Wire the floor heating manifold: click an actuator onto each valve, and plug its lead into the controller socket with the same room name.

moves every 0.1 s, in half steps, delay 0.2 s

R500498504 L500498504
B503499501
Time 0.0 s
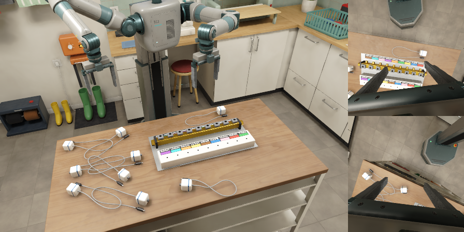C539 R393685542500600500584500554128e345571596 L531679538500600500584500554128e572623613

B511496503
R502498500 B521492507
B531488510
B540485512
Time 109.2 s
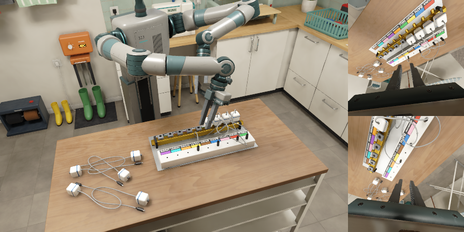C539 R518685457470592476562499421026e456619486 L519678509487582444597499476029e594606600

B499488475
B497477458
B495468445
B494464438
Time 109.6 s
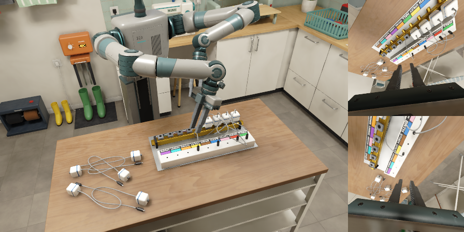C539 R509686452467592477557500418026e444619484 L512678504483581444595500470029e588607590

B494464437
B495468443
B496475454
B497484470
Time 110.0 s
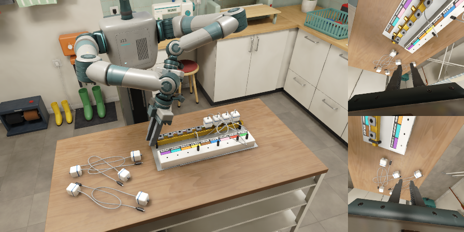C539 R458686435465592484541500409026e403619479 L471678486474582449588499453029e565606558

B499494487
hold
hold
hold
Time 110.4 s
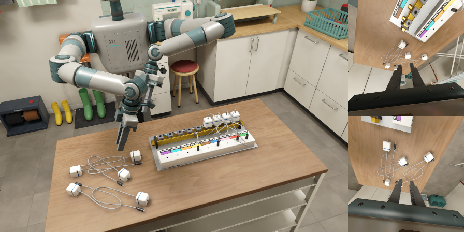C539 R433686432464592487532500405026e383619480 L451678481469582451584499445029e551606543

hold
hold
hold
hold
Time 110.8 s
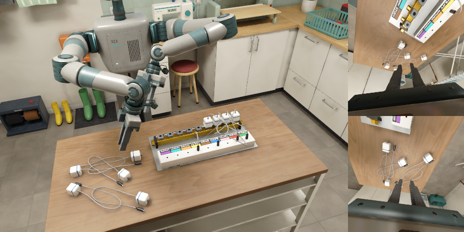C539 R435686432463592487532500405026e384619480 L453678481469582451584499445029e551606543

hold
R488506499500504500531 L508498507504494504500
R472518496500510500500 L515498515509486511500
R445538490500518498500 L532498526516472523500
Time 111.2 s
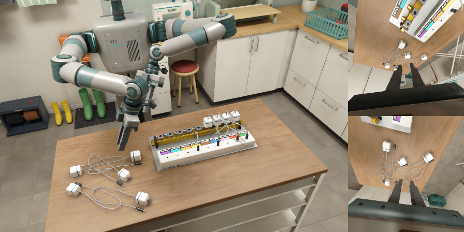C539 R435686432463592487532500405026e383619480 L452678481469582451584499445029e551606543

R423558485500526498500 L550500537524458534500
R401574479500534498500 L565500547533448540500
R391584476502540500500 L573498551539442545500e568532585
R384586474500542500500 L577498553543438545500e568530593
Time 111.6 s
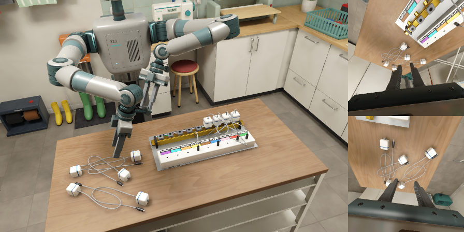C539 R427692430463592491523500403057e378622479 L458678485466582454590514459029e558610549

R384588474500542502500 L577498553543436545500e562528596
R382588474500542502500 L576500555545436543500
R383586476500542504500 L576500555547438541500
R389582476500538504500 L578500556549438539500
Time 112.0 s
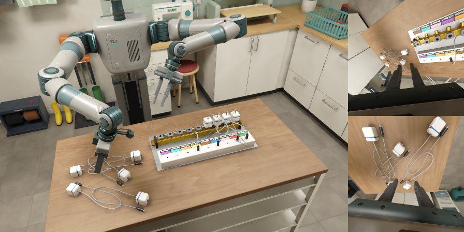C539 R407708425461592501497500400057e366632477 L472678494459582460589545502029e571615566

R401574479500534506500 L577498553550438537500
R427554485500526504500 L577498553552438536500
R451536491498516504500 L577498553552438536500e524518588
R474516496498508502500 L578500556554438534500e520518586
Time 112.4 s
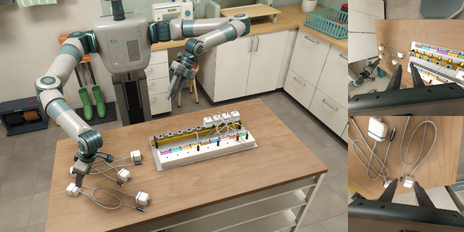C539 R387723421460591512473501404057e360642477 L486678503452582468565557550029e579621585

L576498555554438534500e514516581
L576498555556440532500
L575498553556442530500
L571498549554446526500
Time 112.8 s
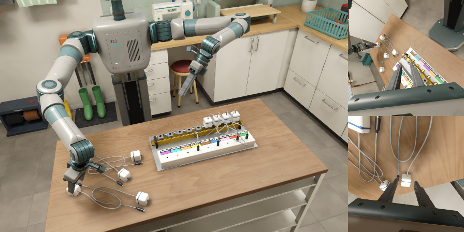C539 R380728419460591514465500406057e359645478 L501678513446580475525544586029e584624602

L563500544551450522500
L548500535539462517500
L530498524527474510500
L513498513514488505500
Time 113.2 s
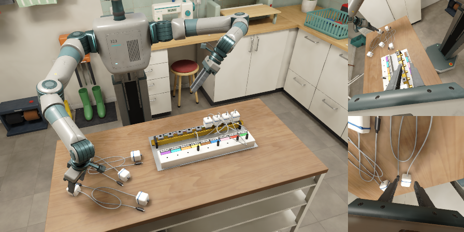C539 R380728419460591514465499406057e360645478 L514678522440577481486513598029e585628614

hold
hold
L498498502
hold
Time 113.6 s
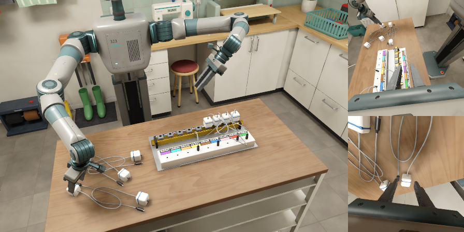C539 R380728419460591514465499406057e360645478 L519678525438576484475500597029e585629618

hold
hold
L496498502
R496500502 L494498500
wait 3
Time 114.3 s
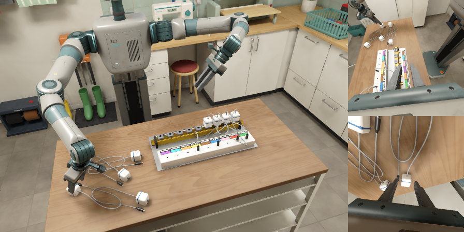C539 R380728419460591514465499406057e360645478 L519678525438576484475500597029e585628618

R492510505
R485522507
R477538510
R475546510
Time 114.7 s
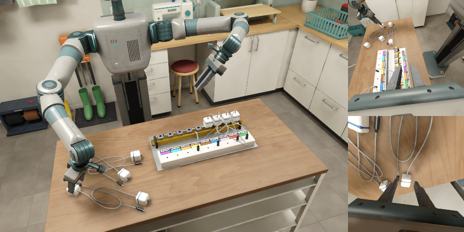C539 R380729419460591514465499406057e359646478 L518678525438576484475500597029e585628617

R477544510
R481536509
R488520505
hold
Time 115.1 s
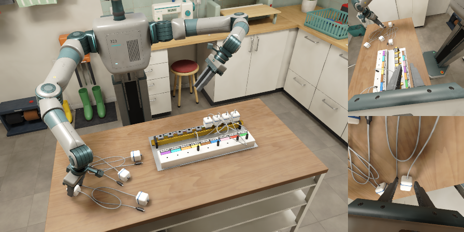C539 R376737421460590514465499406057e357650478 L518678524438577484475500597029e585628617

hold
R498498504500500498460
R498498504500500498460
R498498502500500500460
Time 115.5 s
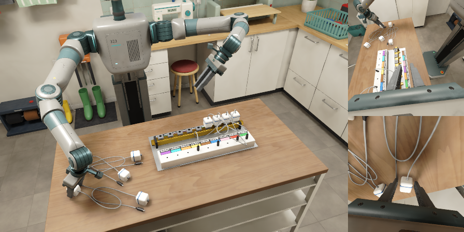C539 R375739421460591514465499406057e356651478 L518678525438577484475500597029e585628617

R498498502500500500490
R498498502500500500490
R498498502500500500490
hold
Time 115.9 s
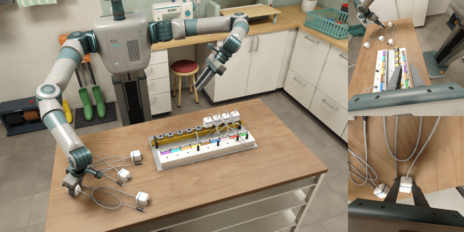C539 R375739421460591514465500406039e356651478 L518678524438577484475500597029e585628617

hold
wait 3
R498484504
R498466502
R506432500500498496500
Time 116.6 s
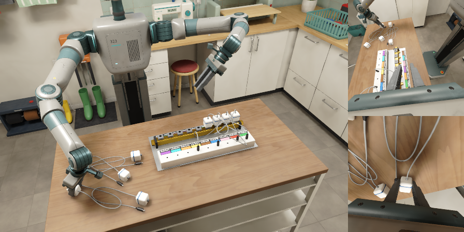C539 R375739421460591514465500406039e356651478 L518678524438577484475500597029e585628617

R520402497501494490500
R538380495501488482500
R553370492502482476500
R565366488502478474500
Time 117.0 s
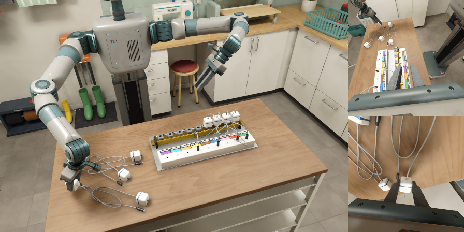C539 R378726420463592513468501405039e353645478 L518678524438576484475500597029e585628617

R567366487502478472500
R569366487502478472500
R567368487502480470500
R567366487502480470500
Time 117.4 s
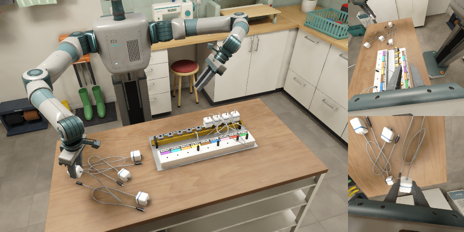C539 R389702418477597510481506402039e351632478 L518678525438576484475500597029e585628617

R569368489502480472500
R569368493502480472500
R570370501502480470500
R567382519502482470500
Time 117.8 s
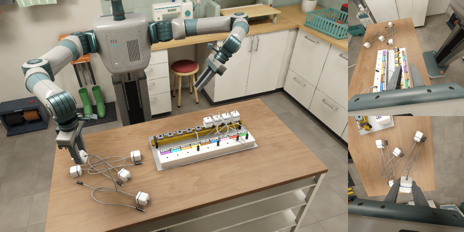C539 R402678415494599510495510401039e356621478 L518678524438577484475500597029e585628617

R562402534502484470500
R545430539502488476500
R528454530501492482500
R513476517
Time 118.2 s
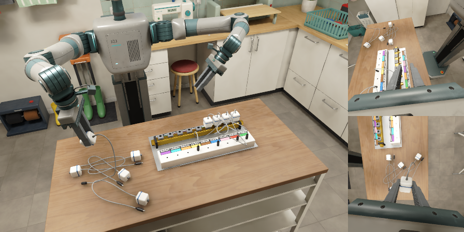C539 R415658418511599511508510401039e361612479 L519678525438576484475500597029e585628617

R505490508500498496500 L498498502
L498498502
R498498504
hold
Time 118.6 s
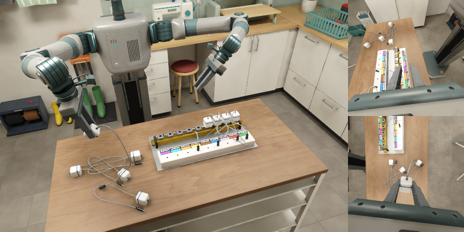C539 R418654421516598512512510401039e358611480 L518678524438577484475500597029e585628617

hold
hold
R496500502
hold
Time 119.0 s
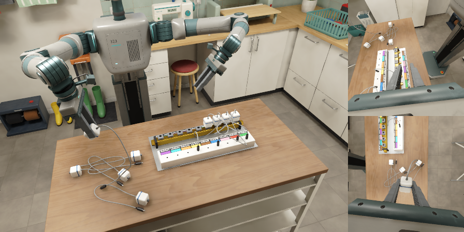C539 R418654421516598512512510401039e358611480 L518678525438577484475500597029e585628618

hold
hold
R496498504
hold
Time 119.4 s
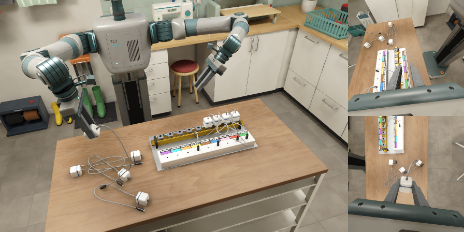C539 R418654421516598512512510401039e358611480 L518678525438577484475500597029e585628618

R496496504
R498484506500500498500
R499466512500500494500
R502438526503498490500
R507414545503498486500
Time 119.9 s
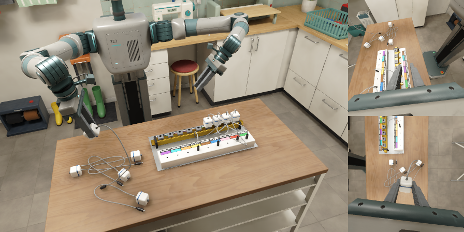C539 R418653421516598512512510401039e358610480 L518678525438577484475500597029e585628618

R513408577503498482500
R517420607504498478500e419484512
R519446632504498478500e403502513
R520470644506498478500e407514514
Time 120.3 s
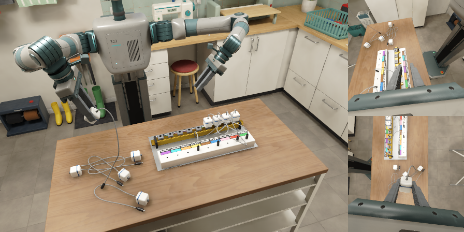C539 R420639430525596513514510401039e353606481 L518678525438576484475500597029e585628618

R524490650507496478500e413528514
R524498650507496478500
R524502650506496478500
R524504650505498480500
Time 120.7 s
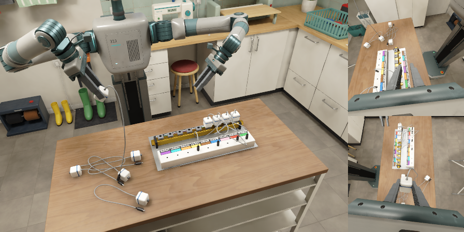C539 R424634455537592515516509402039e335607484 L518678525438576484475500597029e585628618

R526506652505498480500
R532510649505498480500
R542524641506496478500e478524504
R557540630506496476500e492530497
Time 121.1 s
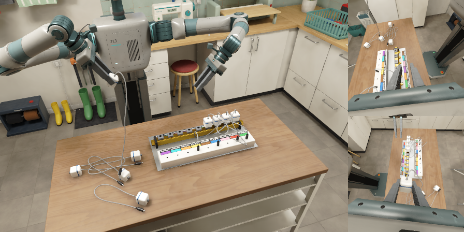C539 R430635482547587517518509402039e323611487 L518678525438576484475500597029e585628617

R571562611506498476500
R584576590506498476500
R594590567504498478500
R599598549504498478500
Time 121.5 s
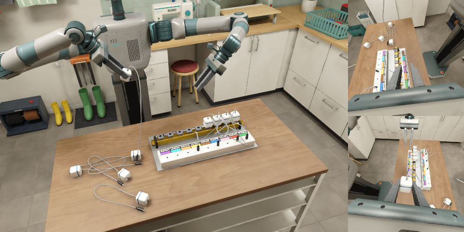C539 R440643504558579519520508402039e320616487 L518678525438577484475500597029e585628617

R600604537504498478500
R602604531502498478500e568588477 Le500502496
R602604529501498480500
R602604529501498480500
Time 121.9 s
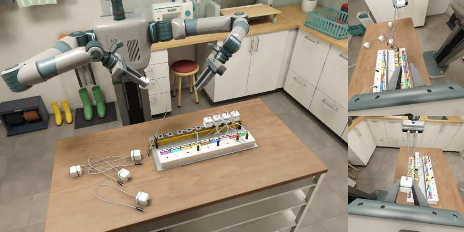C539 R459661512567571522523508403039e330628482 L518678524438577484475500597029e585628617

R602606527501500480500
R603606523502500478500
R605602515502500478500e577616511
R610598504502500478500e579610517
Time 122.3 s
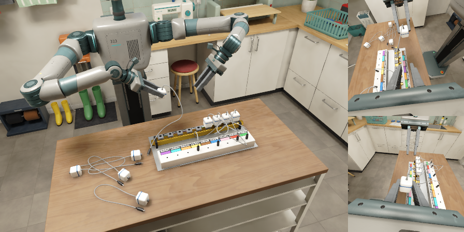C539 R477680517575562523525506403039e344645479 L518678525438577484475500597029e585629617

R613590486501500480500e579594519
R617580466502500478500e581578522
R616564444499502480500
R609556431499502480500
